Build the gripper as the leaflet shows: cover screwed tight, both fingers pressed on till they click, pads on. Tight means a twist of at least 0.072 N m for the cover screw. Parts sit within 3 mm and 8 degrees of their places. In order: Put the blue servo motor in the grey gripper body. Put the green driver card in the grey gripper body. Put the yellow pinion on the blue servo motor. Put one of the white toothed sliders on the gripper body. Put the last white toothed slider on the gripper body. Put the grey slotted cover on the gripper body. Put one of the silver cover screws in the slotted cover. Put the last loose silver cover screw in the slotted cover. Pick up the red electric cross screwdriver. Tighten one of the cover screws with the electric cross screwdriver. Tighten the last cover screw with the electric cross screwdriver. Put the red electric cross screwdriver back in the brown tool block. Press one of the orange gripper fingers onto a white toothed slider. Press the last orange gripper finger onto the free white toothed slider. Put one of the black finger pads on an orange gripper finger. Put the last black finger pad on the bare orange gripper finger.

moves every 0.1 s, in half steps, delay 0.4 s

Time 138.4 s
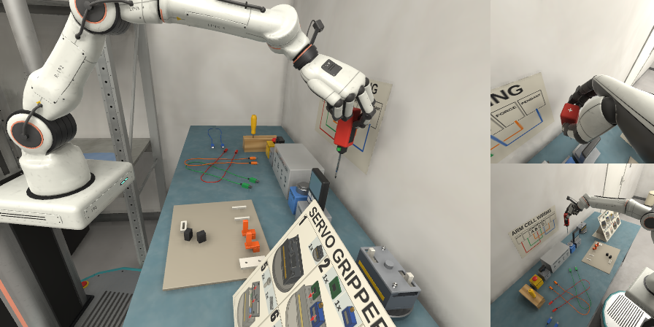C526 R574542413543583535562501422036t521539677i534596677m509596678r486561579l469559572e418484411

R502502396498520499500t504527492m500486496
R502504397498520499500
R503502400500520500500
R503502398500520500500
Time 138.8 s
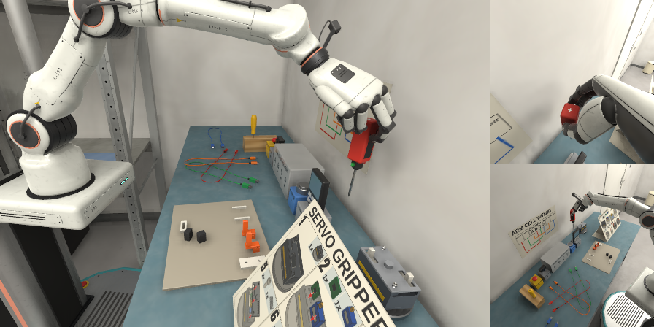C526 R576544391548583528550501413036t521538677i534596677m509596678r486561579l469559572e421486406

R503504400498520499500
R503508405498516499500
R502510406498512499500
R502516413498510499500
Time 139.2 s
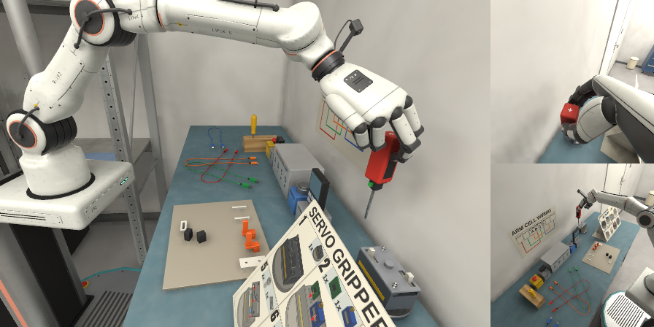C526 R577545367551583521536501407036t521538677i534596677m509596678r486561579l469559572e425490400

R501520432
R501522453
R499522476
R498516493
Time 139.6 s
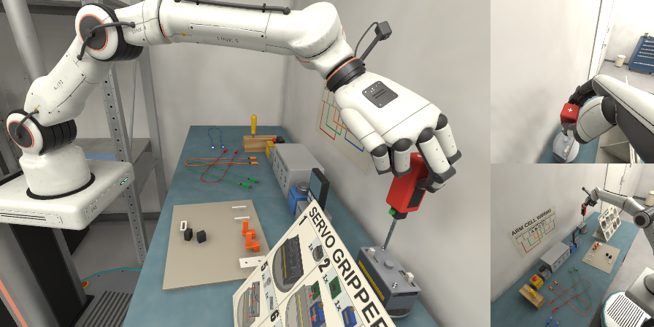C526 R578548345552584515526501403036t522538677i534596677m509596678r486561579l469559572e430497393

R498504499
R496498500500502500500
hold
hold
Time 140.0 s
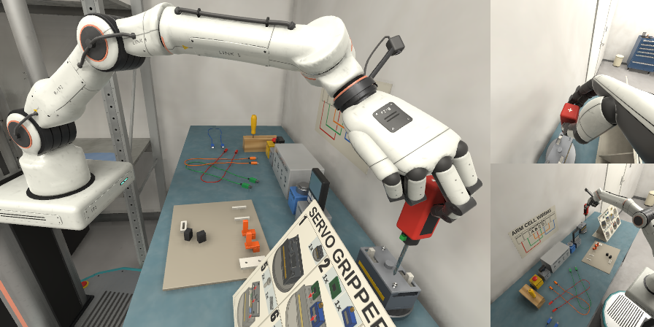C526 R579554336553584514525500403036t522538677i534596677m509596678r486561579l469559572e433501388

hold
hold
hold
R499496504
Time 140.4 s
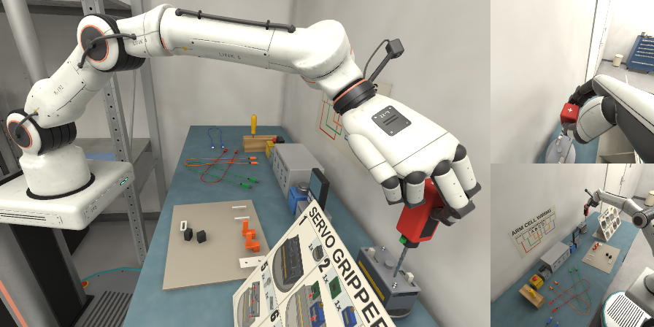C526 R579554336553584513524500403036t522538677i534596677m509596678r486561579l469559572e433501388

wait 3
R498498499
R501502498
R501504496
R501506498
R501504498
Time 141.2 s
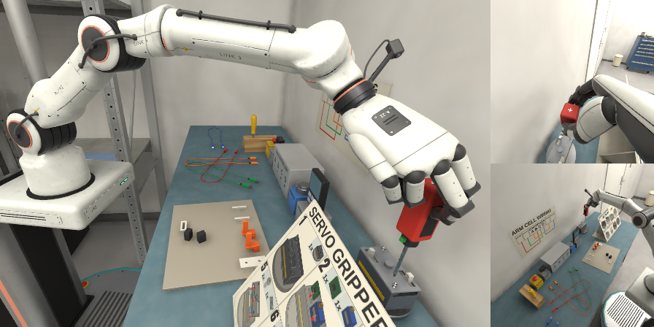C526 R579554337553584513524500403036t522538677i534596677m509596678r486561579l469559572e433501388

R501502498
hold
R498498499
hold
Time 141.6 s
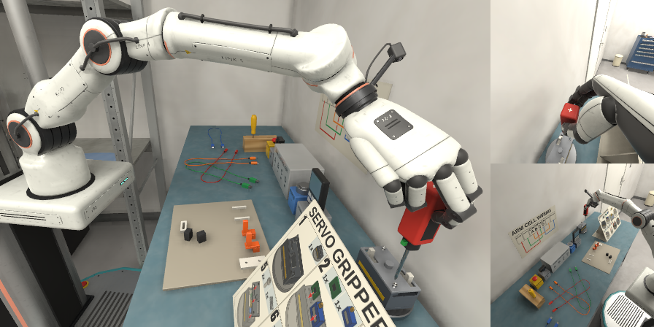C526 R580556336553584513524500403036t522538677i534596677m509596678r486561579l469559572e434503388

hold
hold
R496496500499500502500
R494498500
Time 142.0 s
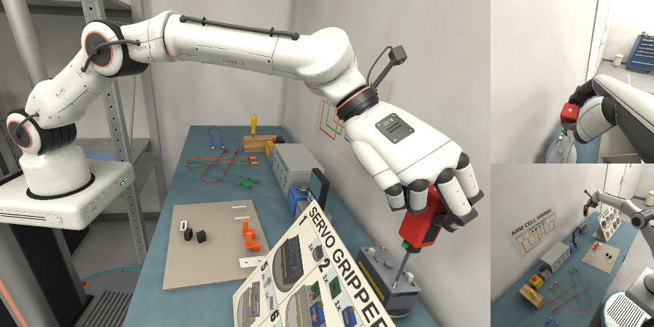C526 R580557336553584513524500403036t522538677i534596677m509596678r486561579l469559572e435504387

R494500500
R496500499
R496500499
R497502501
R497504501
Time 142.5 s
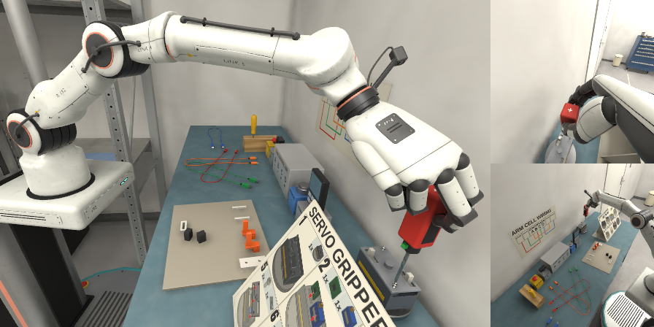C526 R580557335552584513524500403036t522538677i534596677m509596678r486561579l469559572e435504387

R497506501
R496506500
hold
hold
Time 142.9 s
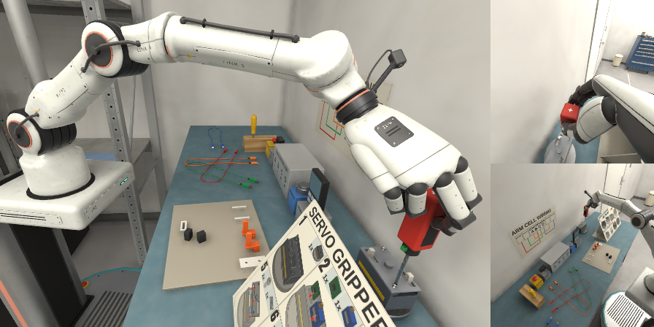C526 R580558335552584513524500403036t522538677i534596677m509596678r486561579l469559572e435504387

hold
hold
hold
hold
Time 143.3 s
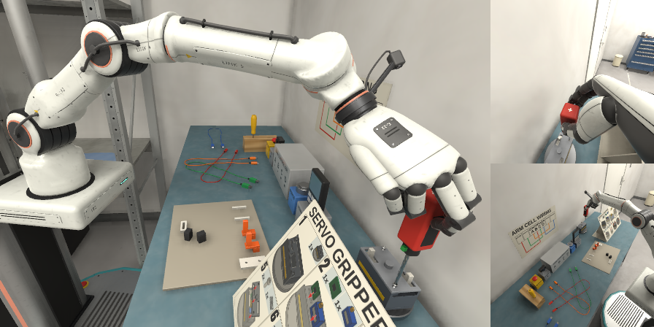C526 R580558335553584513524500403036t522538677i534596677m509596678r486561579l469559572e434504387

Rt501527492i498488497m499486495
hold
R497506501
hold
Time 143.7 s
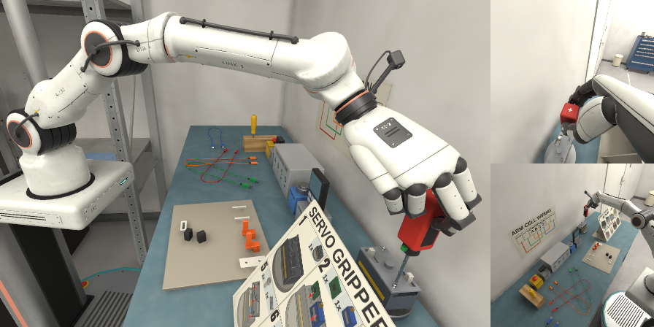C526 R580558335553584513524500403036t522538677i534596677m509596678r486561579l469559572e434504387

hold
hold
hold
hold
